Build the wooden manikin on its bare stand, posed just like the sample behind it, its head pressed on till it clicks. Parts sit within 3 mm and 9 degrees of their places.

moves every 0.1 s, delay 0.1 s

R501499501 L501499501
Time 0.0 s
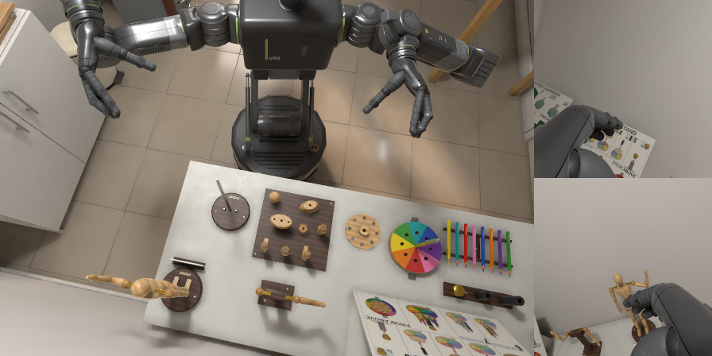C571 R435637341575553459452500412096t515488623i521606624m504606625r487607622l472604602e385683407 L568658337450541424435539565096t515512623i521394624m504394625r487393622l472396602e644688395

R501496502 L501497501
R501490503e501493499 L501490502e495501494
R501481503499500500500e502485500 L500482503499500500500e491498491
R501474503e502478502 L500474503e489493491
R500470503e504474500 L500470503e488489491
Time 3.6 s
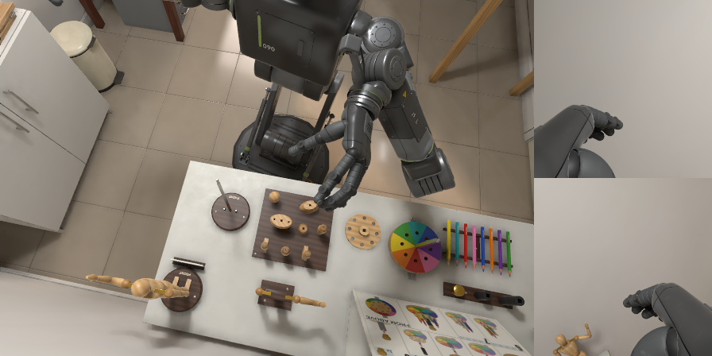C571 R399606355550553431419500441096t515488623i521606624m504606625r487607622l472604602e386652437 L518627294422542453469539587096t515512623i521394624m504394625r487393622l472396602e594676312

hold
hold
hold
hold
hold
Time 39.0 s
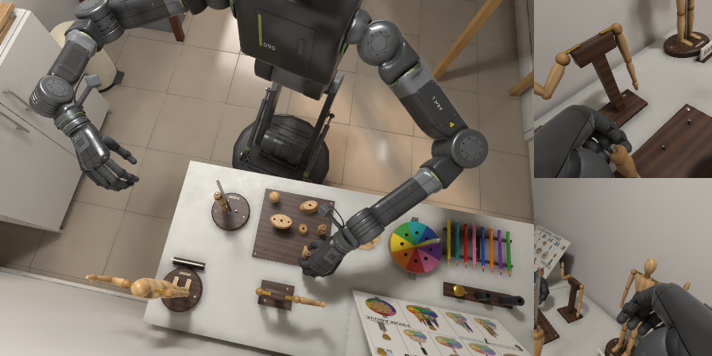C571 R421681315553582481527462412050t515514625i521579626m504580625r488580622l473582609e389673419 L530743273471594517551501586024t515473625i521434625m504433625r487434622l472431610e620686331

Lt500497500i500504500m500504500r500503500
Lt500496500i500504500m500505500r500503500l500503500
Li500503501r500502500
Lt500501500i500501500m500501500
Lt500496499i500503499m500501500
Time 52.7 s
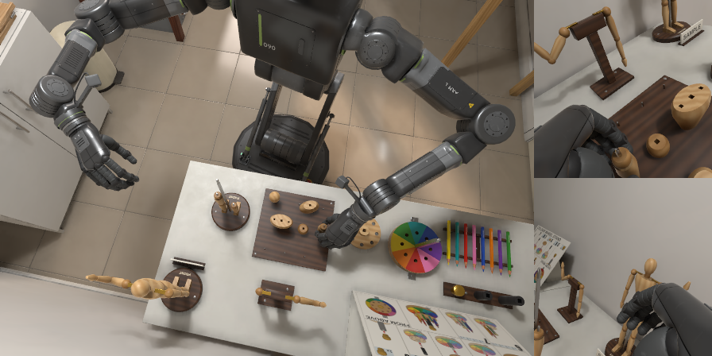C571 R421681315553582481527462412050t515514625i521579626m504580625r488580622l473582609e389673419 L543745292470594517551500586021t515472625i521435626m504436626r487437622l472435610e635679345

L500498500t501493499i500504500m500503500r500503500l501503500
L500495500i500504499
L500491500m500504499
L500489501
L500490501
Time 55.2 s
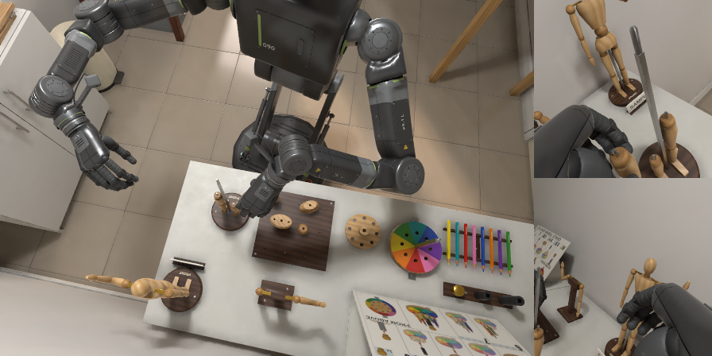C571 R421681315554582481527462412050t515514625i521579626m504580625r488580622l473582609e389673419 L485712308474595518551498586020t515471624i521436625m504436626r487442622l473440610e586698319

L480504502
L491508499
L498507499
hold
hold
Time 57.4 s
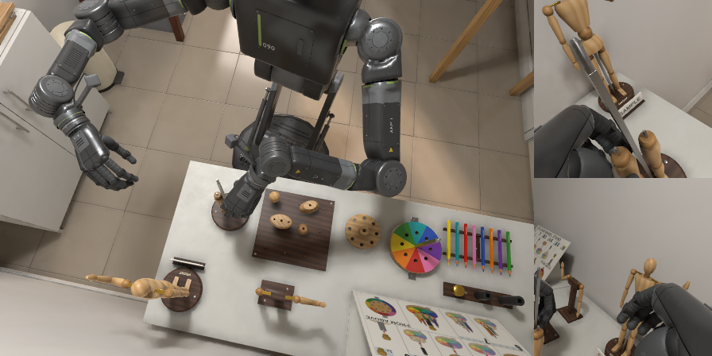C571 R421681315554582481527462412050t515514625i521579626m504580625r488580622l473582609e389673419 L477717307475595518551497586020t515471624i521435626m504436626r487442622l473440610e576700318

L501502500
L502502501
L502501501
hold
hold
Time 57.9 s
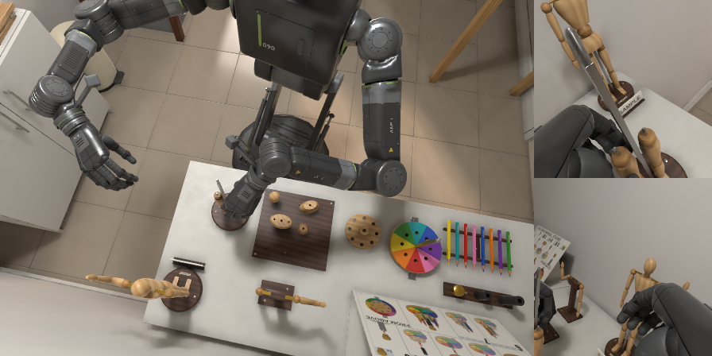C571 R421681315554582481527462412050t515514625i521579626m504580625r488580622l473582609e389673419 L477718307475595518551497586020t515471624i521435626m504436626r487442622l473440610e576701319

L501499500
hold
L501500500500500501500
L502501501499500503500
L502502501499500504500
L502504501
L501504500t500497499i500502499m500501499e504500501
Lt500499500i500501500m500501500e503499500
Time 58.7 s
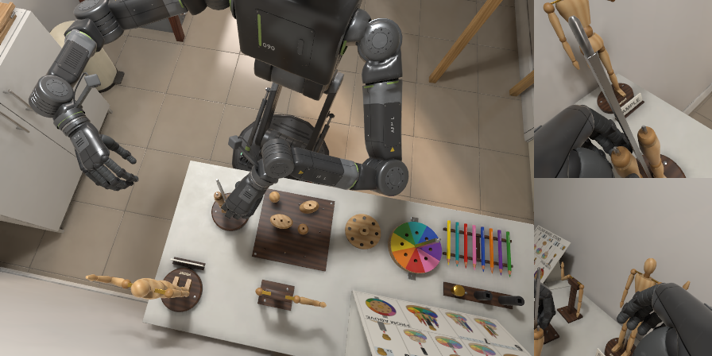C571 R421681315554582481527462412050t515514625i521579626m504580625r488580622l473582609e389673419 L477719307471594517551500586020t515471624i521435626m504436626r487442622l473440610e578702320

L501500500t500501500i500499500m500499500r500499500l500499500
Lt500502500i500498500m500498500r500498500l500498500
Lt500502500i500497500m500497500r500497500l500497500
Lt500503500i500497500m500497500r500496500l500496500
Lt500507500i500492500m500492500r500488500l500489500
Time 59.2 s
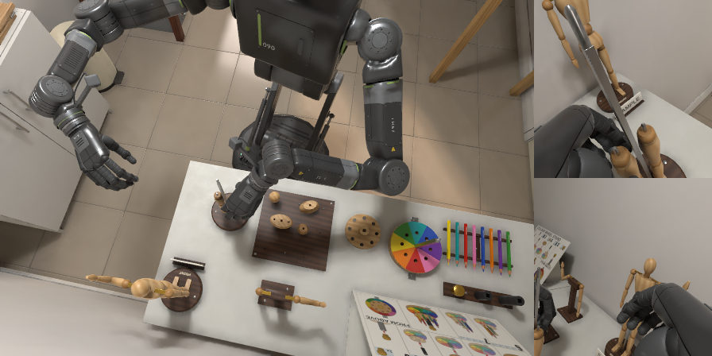C571 R421681315554582481527462412050t515514625i521579626m504580625r488580622l473582609e389673419 L477720307472594517551500586025t515473624i521433626m504434625r487440622l473438610e578702320

Li500494500r500487500l500488500
Lm500495500
Ll500494499
hold
hold
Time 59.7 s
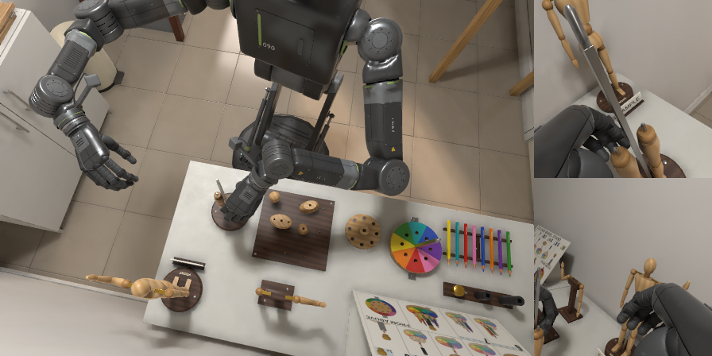C571 R421681315554582481527462412050t515514625i521579626m504580625r488580622l473582609e389673419 L477720307472594517551500586038t515480624i521426626m504426625r487426622l473425609e578702320

L502495500
L505488499
L508476496
L512464494
L514456493
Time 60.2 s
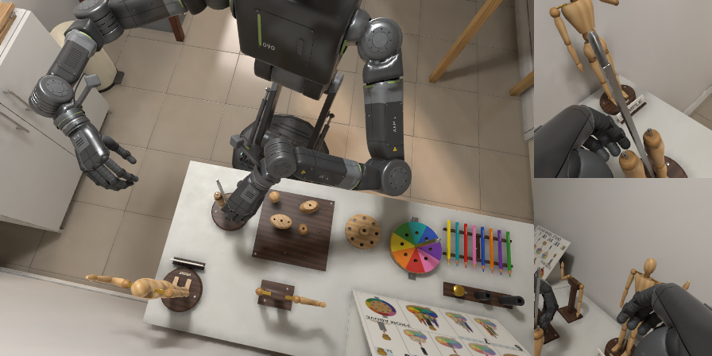C571 R421681315554582481527462412050t515514625i521579626m504580625r488580622l473582609e389673419 L478714306471594517551500586038t515480624i521426626m504426625r487426622l473424609e579700319

L515454493
L513460493
L510469495
L507482497
L504491499
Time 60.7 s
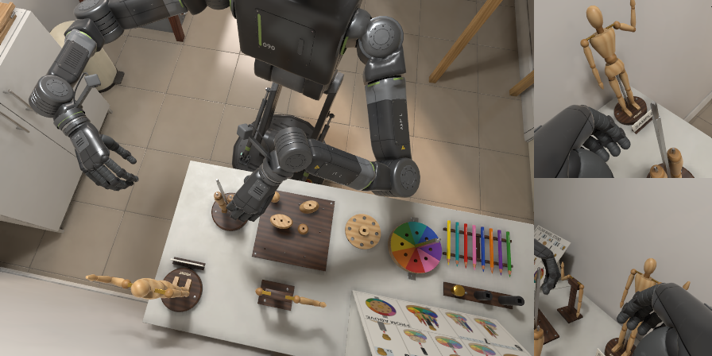C571 R421681315554582481527462412050t515514625i521579626m504580625r488580622l473582609e389673419 L484696303471594517551500586038t515480624i521426626m504426625r487426622l473424609e580691314

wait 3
Lt500503501i500496501m500498500r500501499
L501499501t500513502i501485502m501490502r501513494l501507499
Lt500524500i502475500m501479501r502530475l504526490
Lt500528498i503475498m502472500r502532456l506535473
Lt500521497i502482496m502477498r502518457l505530458
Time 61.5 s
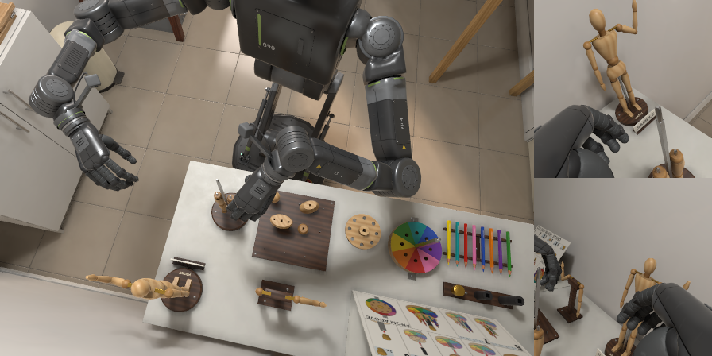C571 R421681315554582481527462412050t515514625i521579626m504580625r488580622l473582609e389673419 L484695303472594517551500586062t515491626i522412628m504417627r488441614l474433607e580690314

Lr501505472l502513462
Li500497499l500502480
Li500499500r500500498l501499494
L502500501t500498501i500507501m500503500r500500496l501499497
L508505502500498501500t500492501i500513501m500509500
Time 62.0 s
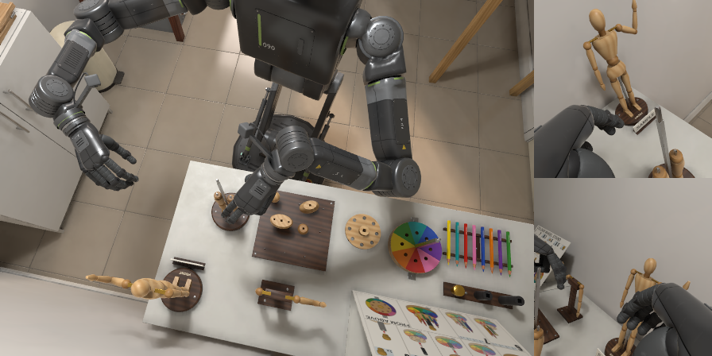C571 R421681315554582481527462412050t515514625i521579626m504580625r488580622l473582609e389673419 L484695303472594517551500586096t515512623i524394624m506394625r490460570l478462562e580690314

L516511503500494502500t500488501i500514500m500512500
L527521505500489502500t500486501i500512500m500512500e531511511
L537529507500485503500i500512500m500512500
L544535509501483503500i500507500m500512500
L546537510501482503500t500498498i500505500m500505500
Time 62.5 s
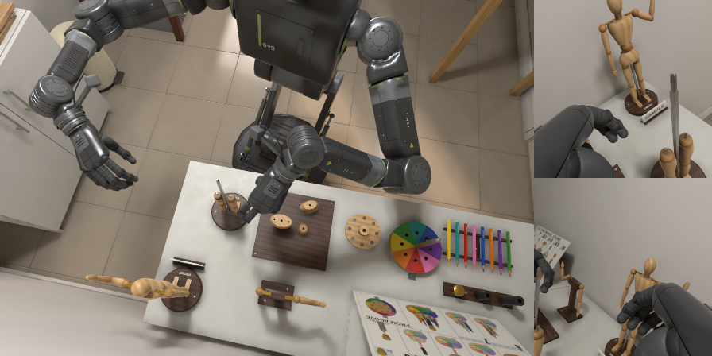C571 R421682315554582481527462412050t515514625i521579626m504580625r488580622l473582609e389673419 L493703304467594513540501592070t515496626i524413625m506409625r490460567l479461560e590694318

L546538510501481503500t500493499i500502500m500505500
L546538510500481503500t500499500i500503500m500501500r500500499
L546538509500481503500t500496500i500504500m500504500r500500497l500500498
L546538509500481503500t500497500i500501500m500502500r500500499l500499500
L546538510501481503500t500497500i500501500m500501500l500499500
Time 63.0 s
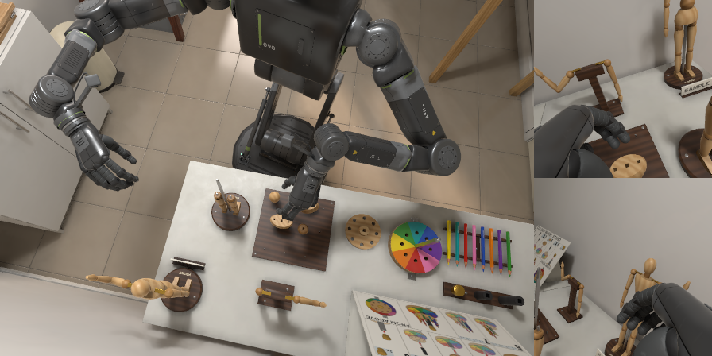C571 R421681315554582481527462412050t515514625i521579626m504580625r488580622l473582609e389673419 L515721308459591502510502600059t515493625i524420625m506417625r490460566l479461559e614699334

L545538510501481503500t500494500i500501500m500503500r500499499l500500499e537487531
L539536509501484503500t500499500i500499500m500501500r500500501l500501500e529487526
L531533507500487502500t500499500i500498500m501500500r500500501e520491519
L519529504500492501500m500499500
L508522501m500499500
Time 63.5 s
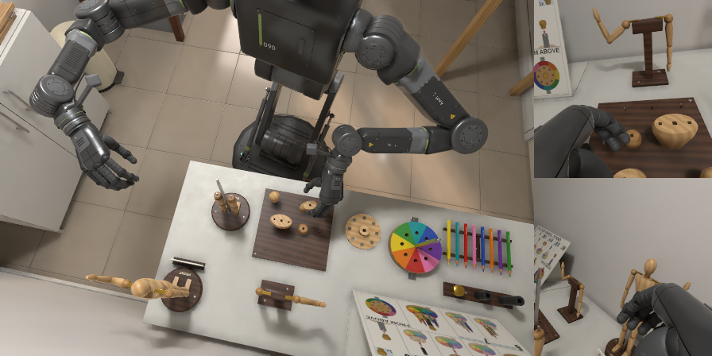C571 R421681316554582481527462412050t515514625i521579626m504580625r488580622l473582609e389673419 L534739312455589491481500598053t515488624i524420625m506420625r490460566l479461559e630694348

L501513500
hold
hold
hold
hold
hold
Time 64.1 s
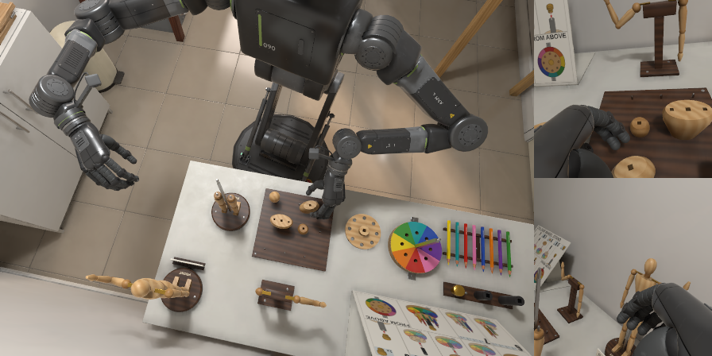C571 R421681315553582481527462412050t515514625i521579626m504580625r488580622l473582609e389673419 L536745312455589490478500598054t515488625i524419625m506419625r490460566l479461559e631696350

hold
L499499500
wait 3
L500505500
L499511500
L499515500501500500500
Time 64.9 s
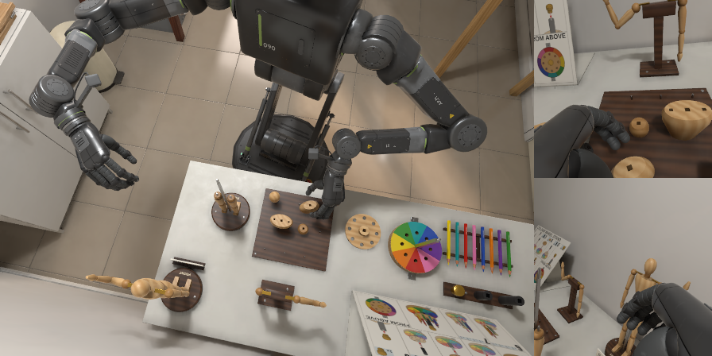C571 R421681316553582481527462412050t515514625i521579626m504580625r488580622l473582609e389673419 L536746312455589490478501598054t515488625i524419625m506419625r490460566l479461559e630696350

L500514500
L500512500
L501510500
L500506501
hold
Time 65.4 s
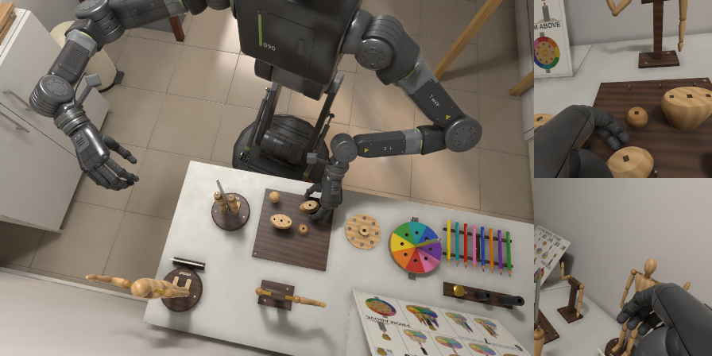C571 R421681315553582481527462412050t515514625i521579626m504580625r488580622l473582609e389673419 L536752312455589491478500598054t515488625i524419625m506419625r490460566l479461559e630699351

hold
Lt500497500i500503500m500503500
Lt500492500i500508500m500508500
Lt500498500i500501500m500501500
Lt500493499i500503500m500503499r500499498l500499499
Lt500493499i500503500m500503499r500500497l501500497
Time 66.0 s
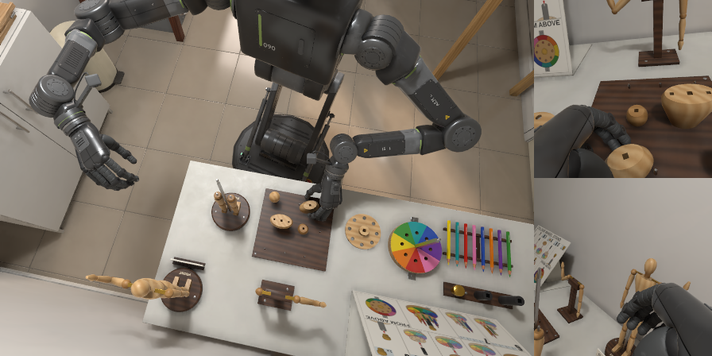C571 R421681316553582481527462412050t515514625i521579626m504580625r488580622l473582609e389673419 L536753312455589490478500598044t515483625i524424625m506424625r490460566l479461559e629699351

Lr500500497l501499497
Lt500495500i500504500m500503500r500500497
Lt500496500i500503500m500503500r500500497l501500498
Li500503500m500504500r500500497l500500498
Lt500495499i500503499r500500497l500500498
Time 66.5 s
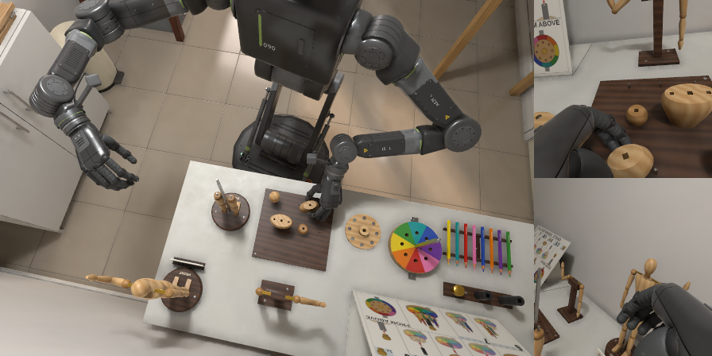C571 R421681316553582481527462412050t515514625i521579626m504580625r488580622l473582609e389673419 L536753312455589490478500598036t515477624i524427625m506426625r490460562l479460556e629699351

L500499500t500494499i500504499m500504499l500499498
L500496500m500504499r500499498
L500492500l500499499
L500489500t501494499l500499499
L500489500r499499499
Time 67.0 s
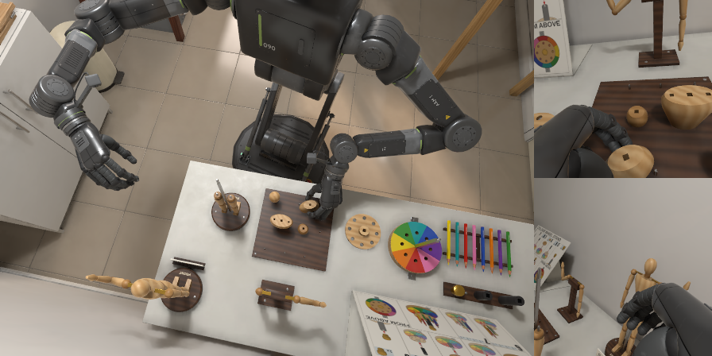C571 R421681315553582481527462412050t515514625i521579626m504580625r488580622l473582609e389673419 L536752312455589491478500598034t515477624i524428625m507427625r490459559l479460553e630699351

hold
hold
hold
L498491500
L495481500500501500500
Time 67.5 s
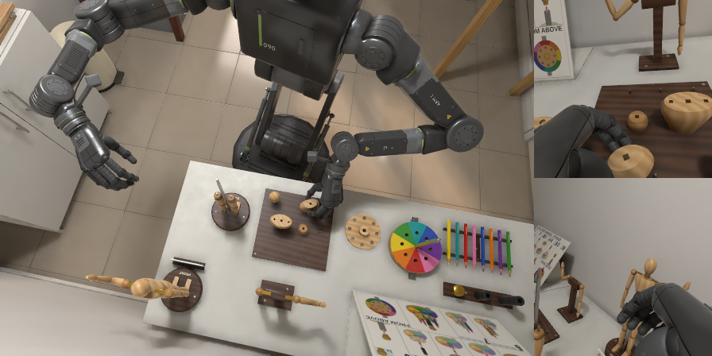C571 R421681315553582481527462412050t515514625i521579626m504580625r488580622l473582609e389673419 L536749312455589491478500598034t515477624i524428625m507427625r490459558l478459552e630698351

L484468501500503500500
L475461502500505499500e481508481
L467455503500507500500
L464453502500508500500
L463452503500508500500
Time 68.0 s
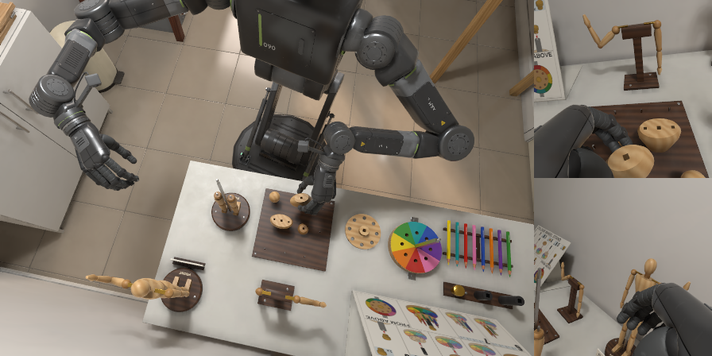C571 R421681315553582481527462412050t515514625i521579626m504580625r488580622l473582609e389673419 L525733313455589494485500599034t515477624i524428625m507427625r490459558l478459552e623700344

L463451502500508500500
L464451502500507499500e447504464
L464452501500507500500e445496463
L464451500500508500500e444490465
L464452499501508500500e449479466
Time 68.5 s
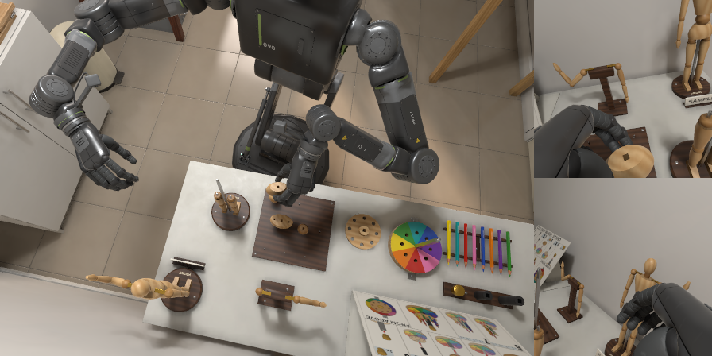C571 R421681315553582481527462412050t515514625i521579626m504580625r488580622l473582609e389673419 L507710314455589499498500600034t515477624i524428625m507427625r490459558l478459552e600704328

L465451497501508500500e457461465
L465451495500508500500e466446466
L465451494500507500500e472439470
L465450495500507501500e473441478
L466451495500507501500e475445484
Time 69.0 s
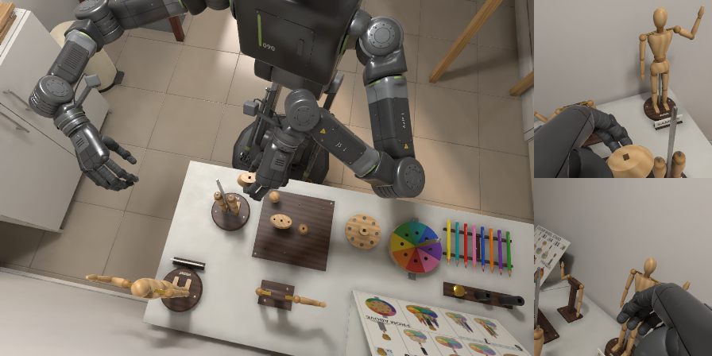C571 R421681315554582481527462412050t515514625i521579626m504580625r488580622l473582609e389673419 L490687312456590506511499599034t515477624i524428625m507428625r490459558l478459552e580686312

L467453495500508501500e473455490
L470464494500506500500
L475478495500505500500
L484494496
L492504497
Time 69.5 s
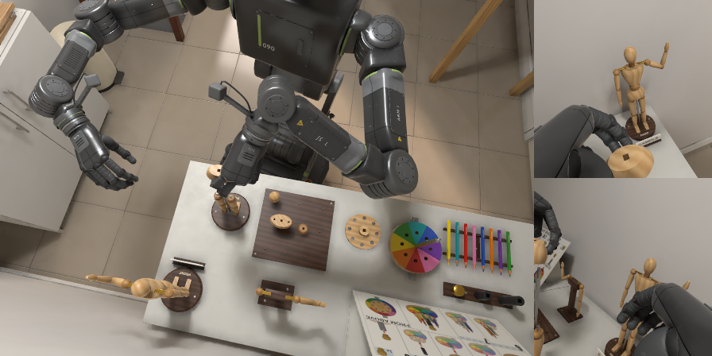C571 R421682315554582481527462412050t515514625i521579626m504580625r488580622l473582609e389673419 L475670309457590511521498598034t515477624i524428625m507428625r490459558l478459552e567667307

L499506498
hold
hold
hold
hold
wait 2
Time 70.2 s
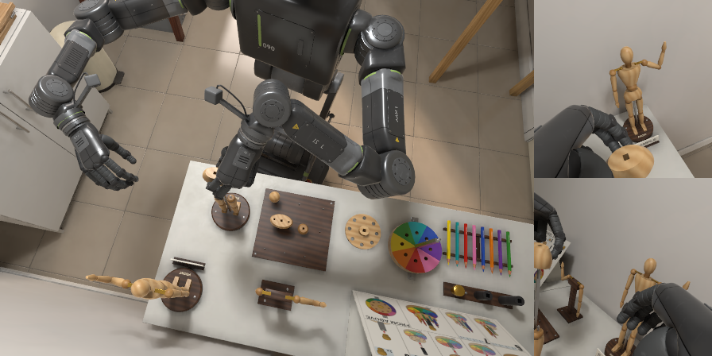C571 R421681315554582481527462412050t515514625i521579626m504580625r488580622l473582609e389673419 L473672308457590510521499598034t515477624i524428625m507428625r490459558l478459552e565668307

L503499501
hold
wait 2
L500501499
L499503499
L499504499
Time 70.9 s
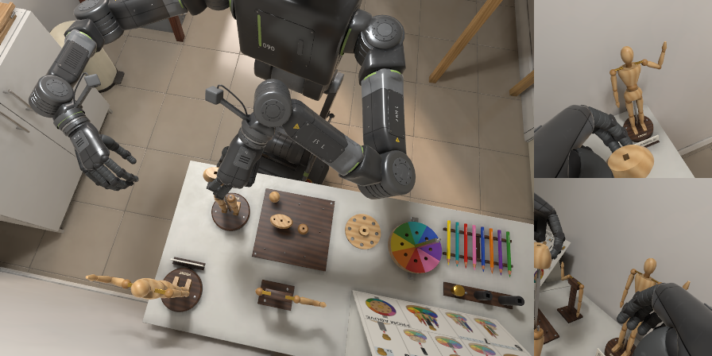C571 R421681315554582481527462412050t515514625i521579626m504580625r488580622l473582609e389673419 L473672308457590510521499598034t515477624i524428625m507428625r490459558l478459552e566668307

hold
L501501500
L502502501
L502503501
L502503501
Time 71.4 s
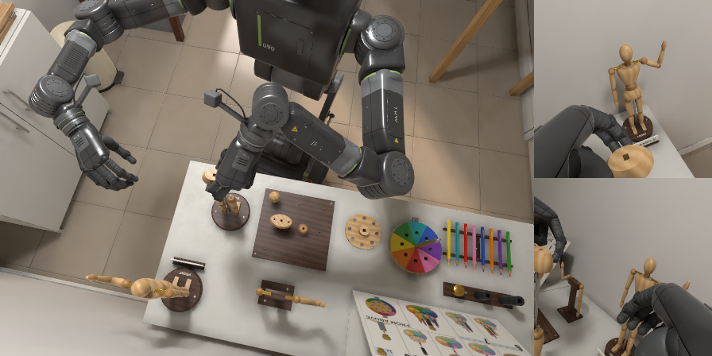C571 R421681315554582481527462412050t515514625i521579626m504580625r488580622l473582609e389673419 L473674308457590510521499598034t515477624i524428625m507428625r490459558l478459552e566669307

L502502500
L502502500
hold
hold
hold
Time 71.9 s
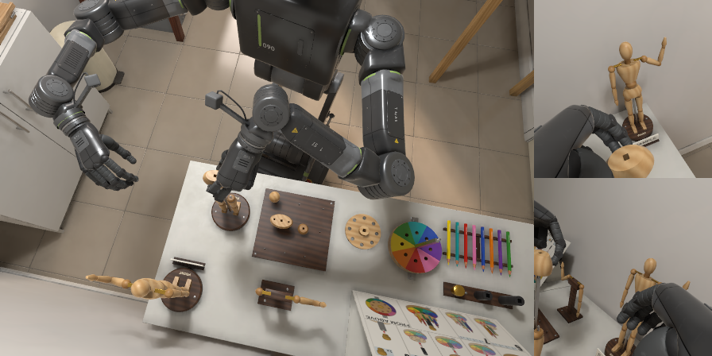C571 R421681315554582481527462412050t515514625i521579626m504580625r488580622l473582609e389673419 L473675308457590510521499598034t516477624i524428625m507428625r490459558l478459552e566670308

L501503501
L501507501500500501500
L502511501
L502512500
L502517500
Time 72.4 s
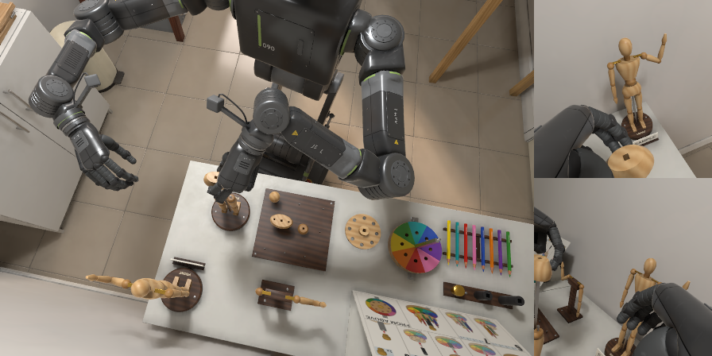C571 R421681315554582481527462412050t515514625i521579626m504580625r488580622l473582609e389673419 L473679308456589510521499598034t516477624i524428625m507428625r490459558l478459552e567672308

L501522501
L501530501
L501536500e510520505
L502539500e512520506
L502538501e511519506
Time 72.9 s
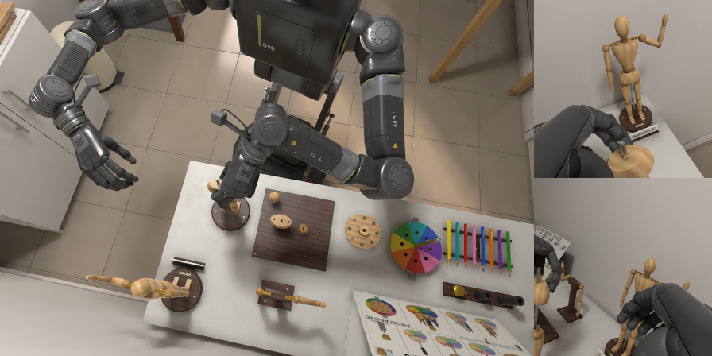C571 R421681315554582481527462412050t515514625i521579626m504580625r488580622l473582609e389673419 L473692308456589510521499598034t515477624i524429625m506428625r490459558l478459552e570679309

L502531501
L501523500
L501515500
L501512501
L502509501
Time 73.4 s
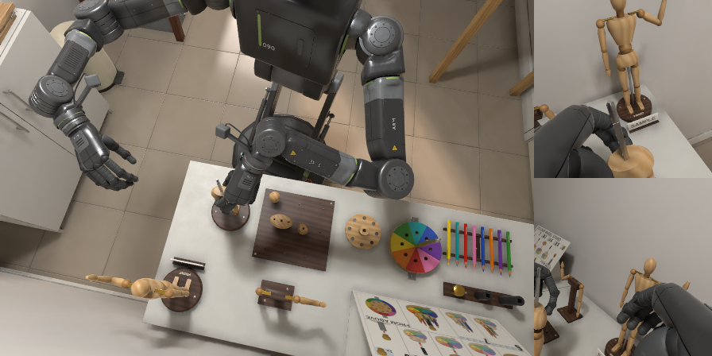C571 R421681315554582481527462412050t515514625i521579626m504580625r488580622l473582609e389673419 L473706308456589510521499598034t515477624i524429625m506428625r490459558l478459552e573686312

L501508501
L501505500t499493498i499502500m500504499r500499499
hold
hold
hold
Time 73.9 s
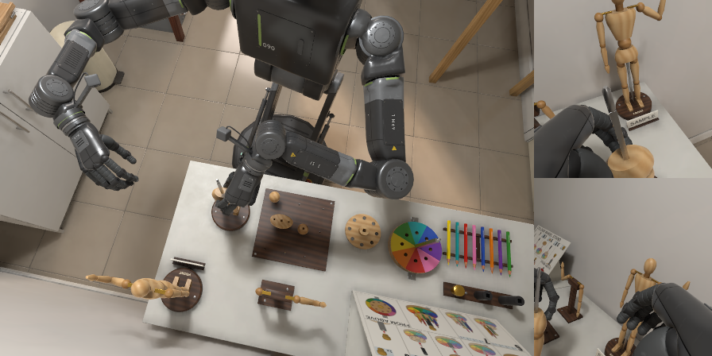C571 R421681316554582481527462412050t515514625i521579626m504580625r488580622l473582609e389673419 L473708308456589510521499598034t515477624i523428625m507428625r490458557l478459552e574688313

Lt500497500i500501500m500502500
Lt500500501i501500500m500501500
Lt500501500i500499500m500499500
Lt500501500i500498500m500498500
Lt500502500i500497500m500497500
Lt500503500i500497500m500497500
Lt500508500i500493500m500493500r500500502l500501502
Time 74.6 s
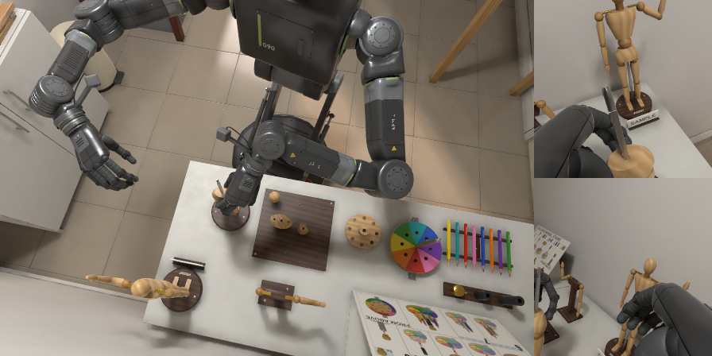C571 R421681315554582481527462412050t515514625i521579626m504580625r488580622l473582609e389673419 L473709308456589510521499598039t515480624i524426625m507425625r490458557l478459552e574689313

Lr500500504l501502503
Li500495500r500501503l501502504
Lr500503504l501502503
Lr500502504l500501503
hold
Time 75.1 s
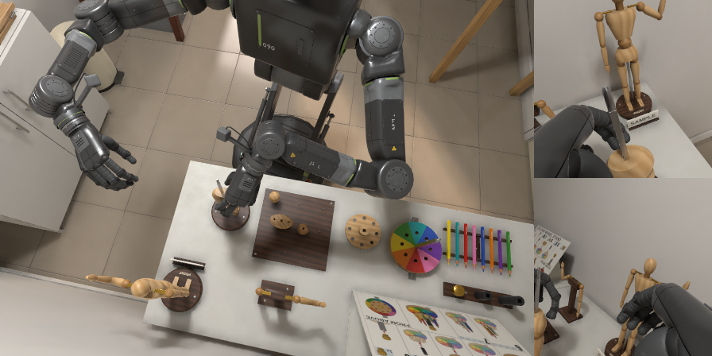C571 R421681315554582481527462412050t515514625i521579626m504580625r488580622l473582609e389673419 L473708308456589510521499598053t515487624i524419625m507419625r490460562l479461556e574689313

L505496500
L510491499r500500502l500500501
L518487496499501500500t500498500i500501500l500499502
L527485494t500493500i500503500m500502500r500499500l501499500
L537490491500503501500t500498500i500502500r500499501l501499501
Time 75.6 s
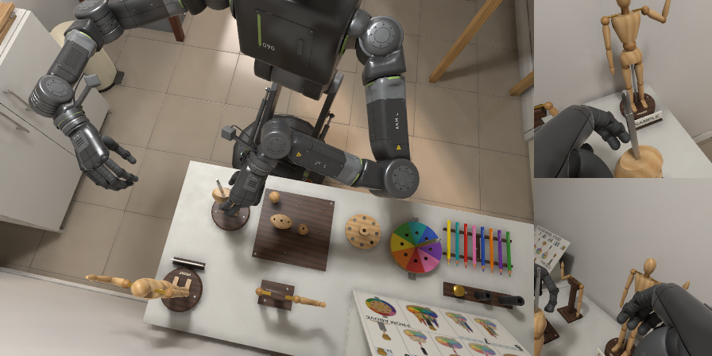C571 R421681315554582481527462412050t515514625i521579626m504580625r488580622l473582609e389673419 L477705307456589510522500598053t515487624i524419625m507419625r490460566l478461559e577687312

L545500489501506501500t500497500e556492511
L551510488500509501500t500494500i500504500m500504500r500500498l500500499e565492518
L553515487500509500500t500501500i500501500m500501500r500501500l500501500e566491524
L553516487500509500500t500502500e563488528
L552516487500509501500r500500501l500500501
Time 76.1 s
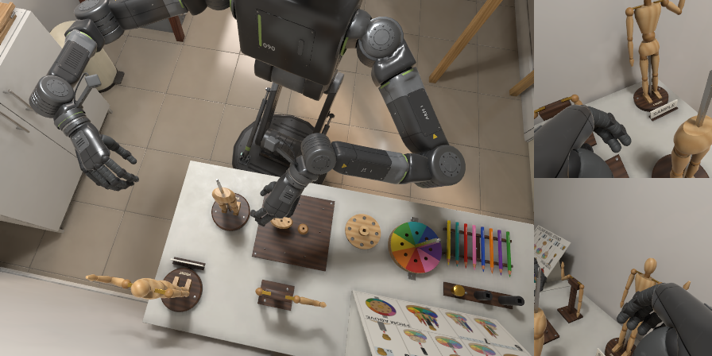C571 R421681315554582481527462412050t515514625i521579626m504580625r488580622l473582609e389673419 L499708302457589515532500595044t515481624i524423625m507423625r490460565l479461559e603684319

L552517487500509501500
L552518487501509501500
L548522488500509501500
L543529489500508501500
L532539492500506500500
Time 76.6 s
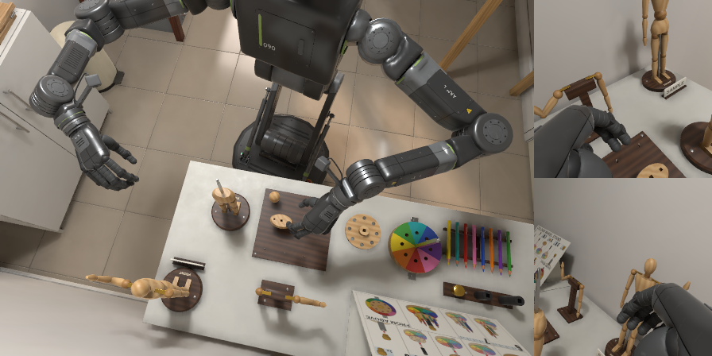C571 R421681315554582481527462412050t515514625i521579626m504580625r488580622l473582609e389673419 L524718295459588522547500589047t515484624i524422625m507422625r490460566l478461560e628675334

L520547495
L508550499500502500500
L502548500
L500539501
L500528501
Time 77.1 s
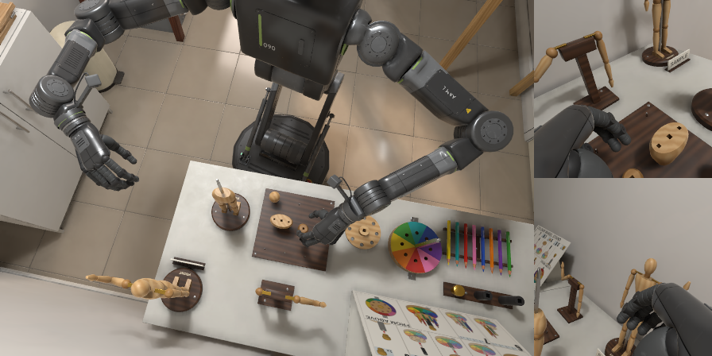C571 R421681315553582481527462412050t515514625i521579626m504580625r488580622l473582609e389673419 L531740294460588524551500586047t515484624i524422625m507422625r490460566l478461560e631677338

L500516501
L500507501
hold
hold
hold
hold
